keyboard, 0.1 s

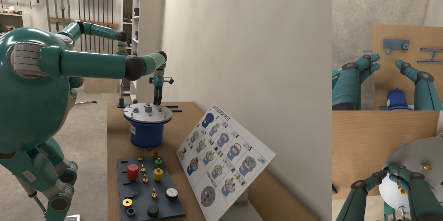R -17 377 1078, 1 100 0, 16 0 -99, 4, tips 0 -10 146, 12 11 147, -12 11 147. L -277 312 1424, 1 100 0, 97 -1 24, 34, tips 0 26 145, 12 -25 147, -12 -25 146. Base. Camera 561, 3 37 93, 100 -9 0

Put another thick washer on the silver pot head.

R> x1 thumb 0 -7 2 index 0 5 1 middle 0 6 1 L> x1
